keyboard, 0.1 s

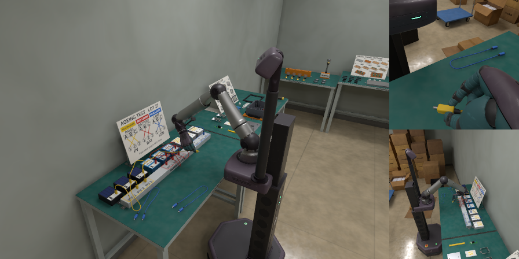R 3 907 1407, 48 88 2, 4 0 -100, 0, tips 14 36 124, 16 58 125, 7 45 63, -10 43 56, -22 42 51. Base. Camera 1040, 0 47 88, 100 0 0

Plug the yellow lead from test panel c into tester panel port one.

> a19 r1 s17 e3 j3 x1
